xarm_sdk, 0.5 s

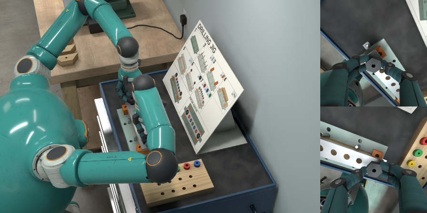R 364 -134 86, 0 1 -100, 30 -95 -1, 25, tips 0 -22 145, 12 21 146, -12 20 146. L 386 76 84, 1 0 -100, 70 -71 1, 25, tips 0 22 145, 12 -18 145, -12 -21 146. Base. Camera 9 -1226 1313, 25 68 -69, 93 -36 -2
right.set_servo_cartesian([363.7, -133.8, 85.7, -179.7, -0.1, 17.7])
right.set_gripper_position(169)
right.move_thumb(0.0, -21.7, 145.1)
right.move_index(11.5, 21.1, 145.6)
right.move_middle(-11.5, 20.0, 145.7)
left.set_servo_cartesian([385.8, 75.7, 83.6, 179.7, -0.2, 44.6])
left.set_gripper_position(166)
left.move_thumb(0.0, 22.3, 144.9)
left.move_index(11.5, -18.2, 145.4)
left.move_middle(-11.5, -20.6, 145.5)
base.move(0.0, 0.0, 0.0)

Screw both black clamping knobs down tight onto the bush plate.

right.set_servo_cartesian([364.0, -134.4, 86.7, -179.7, 0.0, -37.8])
right.set_gripper_position(70)
right.move_thumb(0.0, -0.6, 136.1)
right.move_index(11.5, 8.2, 141.6)
right.move_middle(-11.5, 7.0, 141.7)
left.set_servo_cartesian([383.0, 75.2, 84.5, 179.8, -0.4, -10.8])
left.set_gripper_position(66)
left.move_thumb(0.0, 1.2, 135.9)
left.move_index(11.5, -5.1, 140.5)
left.move_middle(-11.5, -6.0, 140.6)
base.move(-0.1, 0.2, 0.0)
